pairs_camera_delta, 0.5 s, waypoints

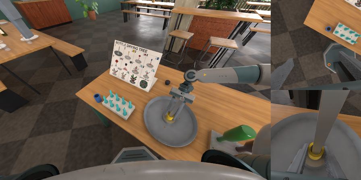R 219 157 561, -37 91 21, -84 -42 35, 41. L -385 -162 258, 0 64 77, 100 -6 5, 128. Base. Camera 576, 0 -64 -77

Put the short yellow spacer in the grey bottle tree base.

R: position x=+1 y=+0 z=+2 rotation rx=-0.1 ry=+0.1 rz=-0.1 grip=+15 | L: position x=+0 y=+0 z=+0
